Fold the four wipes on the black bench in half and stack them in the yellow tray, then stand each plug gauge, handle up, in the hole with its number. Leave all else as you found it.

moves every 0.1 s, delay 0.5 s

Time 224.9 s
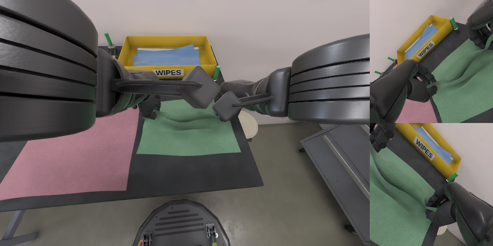C558 R527568300500600502475498597003t516540622i521556624m504560624r488556622l473558609e612527276 L482558294500600504493504400000t516459623i521444625m504444624r488448622l473446609e401508268 E494537

Ri500497500
hold
Rm500499500r500499500
Rt500504499l500499500
Ri500497499m500499500
Rm500499500r500499500
Rt500505499l500499500
Ri499496499
Rm500498500r500499500
R500498499l501499500
R500497499t501506498i500495498r500499500
R500496499m500498499r500499500l500499500 L499498500
R500494499r500499500
R499493499 L499498500
R499493499
R499494499 L499499500499500500500
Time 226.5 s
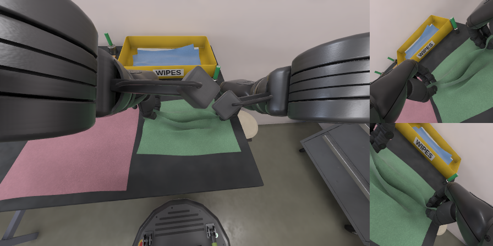C558 R527567300500600502475498597000t515541623i520555625m504557625r488553622l472555610e612527276 L482558294500600504493504400000t516459623i521444625m504444624r488448622l473446609e401508268 E494537

R500494499500500501500 L499499500
R500493499 L499498500
R500493499 L499498500
R500492499 L499496500
R500491499 L499496501
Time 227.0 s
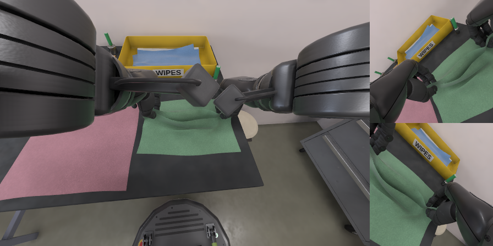C558 R527565300500600502475498597000t516541623i521555625m504556625r488552622l472554609e612526276 L482557294500600504493504400000t516459623i521444625m504444624r488448622l473446609e401508268 E494537

R500489499 L499495501
R500489500 L499495501
R500489500 L499494501
R501490500 L499494501
R501490499 L499495501499500501500
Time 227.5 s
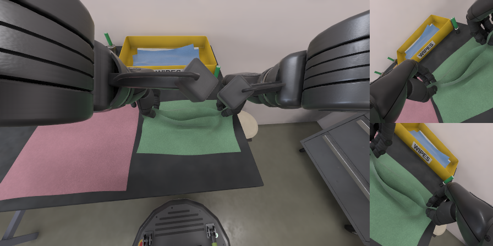C558 R527562300499600502476498597000t516541623i521555625m504556625r488552622l472554609e612525275 L482557295500600503493503400000t516459623i521444625m504444624r488448622l473446609e400508267 E494537

R500490500 L499495501
R500489500 L499495501
R500490499e500495498 L499495501
R500491499e500494497 L499496500e498498498
R500494499 L499496500e498498498
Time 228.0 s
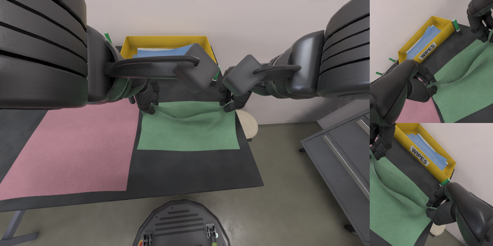C558 R527558301499600502475498597000t516541623i521555625m504556625r488552622l472554609e612523275 L482555296500600503493503400000t516459623i521444625m504444624r488448622l473446609e400508267 E494537

R500496499 Le498498498
R500498499
hold
hold
hold
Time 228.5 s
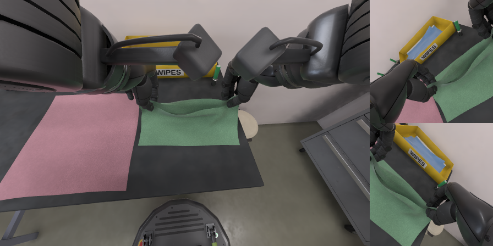C558 R527553301499600502475498597000t516541623i521555625m504556625r488552622l472554609e612521274 L481553297499600502493502400000t516459623i521444625m504444624r488448622l473446609e400507266 E494537

hold
R499496500 L499496500
R498492502 L498492501500500499500
R496487504 L496487504
R496484505501500501500 L495484505500501498500
R496482506 L495482506
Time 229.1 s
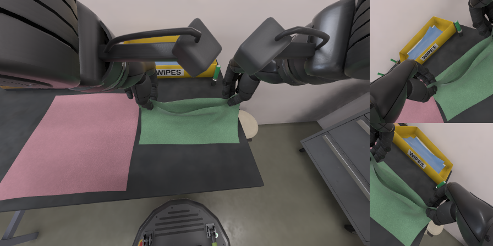C558 R528553301499600502476498597000t516541623i521555625m504556625r488552622l472554609e612520274 L481552297499600502493502400000t516459623i521444625m504444624r488448622l473446609e400506266 E494537

R496481506 L496482505
R495482505500500501500 L496482505501500499500
R496482506 L495482506
R496482506 L495482506501500498500
R495481506501499501500 L495482506
